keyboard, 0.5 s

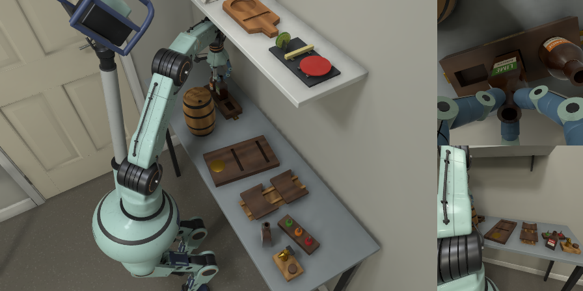R -69 1026 1234, 2 100 0, 34 0 94, 14, tips 0 -14 146, 11 6 146, -16 9 146. Base. Camera 1176, -6 77 63, 100 7 0

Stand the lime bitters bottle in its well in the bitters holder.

> a1 f11 w1 e1 x14 index 0 1 0 middle 1 1 -1
